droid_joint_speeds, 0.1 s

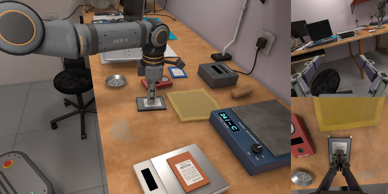R joints 32 25 49 21 -84 -154, 545 -443 25, 1 0 -100, -68 -73 0, 0. L joints -22 32 75 151 -53 37, 430 295 64, 79 -61 -7, -61 -76 -21, 106. Torso joints 695. Camera 102 -772 455, 62 50 -61, 64 -77 3

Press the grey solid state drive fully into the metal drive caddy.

[0.15, -0.04, -0.40, -0.05, 0.23, -0.10, 1.00, 0.02, -0.01, 0.00, -0.04, 0.02, 0.03, 0.00, -0.001]
